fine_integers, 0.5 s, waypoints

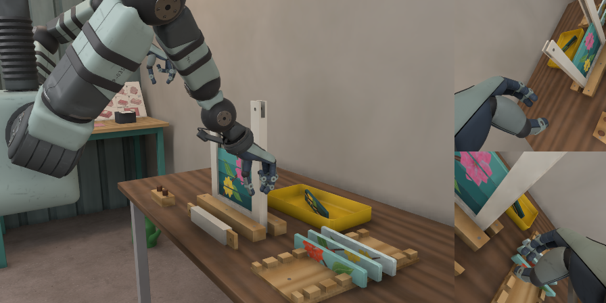R 481 -213 155, 1 0 -100, 100 0 1, 19, tips 13 23 104, 20 55 105, 5 55 105, -8 34 55. L 446 270 385, -1 0 -100, -94 34 1, 30, tips 13 -18 104, 20 -61 105, 5 -61 105, -8 -34 55. Base. Camera 20 -910 422, 47 86 -21, 87 -49 -3
48135,-21310,15537,22157,22094,127,1931,1273,2338,10438,2003,5539,10545,500,5519,10539,-844,3368,5537,44596,26976,38548,18048,-25621,-150,3013,1255,-1793,10447,1980,-6057,10498,525,-6073,10497,-815,-3368,5548,0,0,0

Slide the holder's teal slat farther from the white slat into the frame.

55350,-33485,11250,22143,22091,-56,1942,1267,2277,10455,2007,5545,10543,498,5527,10536,-842,3364,5491,44615,26956,38547,18050,-25618,-155,3020,1279,-1733,10410,1978,-6063,10496,521,-6079,10493,-813,-3368,5558,-3,0,2
